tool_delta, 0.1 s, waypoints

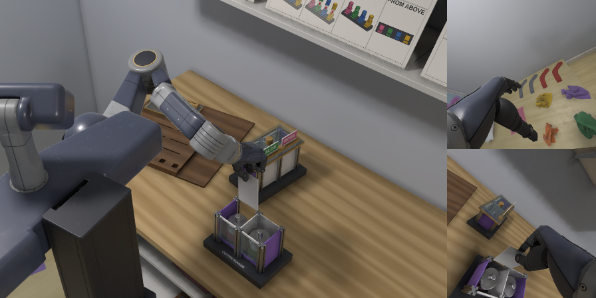R 73 1048 1083, 12 99 1, 72 -9 68, 0, tips 15 40 124, 16 53 126, 7 45 62, -10 43 56, -21 40 52. L -764 955 1070, 0 100 0, 85 0 -53, 96, tips 15 12 123, 21 -106 124, 4 -106 125, -13 -107 122, -28 -104 102. Base. Camera 1292, 1 66 75, 100 -1 0

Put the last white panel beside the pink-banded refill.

R504499507499500500501t502510497i502490496m500500500r501500500l501500500 L500500500500500500500 B500500500
